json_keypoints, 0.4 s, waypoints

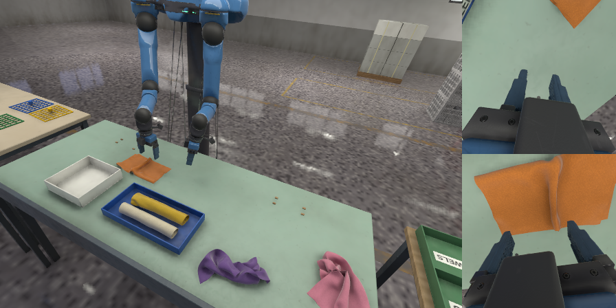R 485 67 92, 0 0 -100, -2 -100 0, 90. L 443 297 111, 17 -17 -97, -86 -51 -6, 39. Base. Camera 1206 836 824, -75 -31 -58, -43 90 8
{"right": {"points": [484.3, 67.1, 212.4, 486.1, 122.2, 92.4, 483.7, 11.9, 92.5]}, "left": {"points": [422.2, 317.5, 227.9, 417.7, 282.2, 109.6, 468.2, 312.0, 113.4]}, "base": [0.0, 0.0, 0.000]}

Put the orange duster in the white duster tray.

{"right": {"points": [489.1, 61.6, 204.9, 490.6, 114.4, 85.0, 488.3, 9.1, 84.8]}, "left": {"points": [422.5, 317.6, 227.9, 418.0, 282.3, 109.7, 468.5, 312.0, 113.4]}}
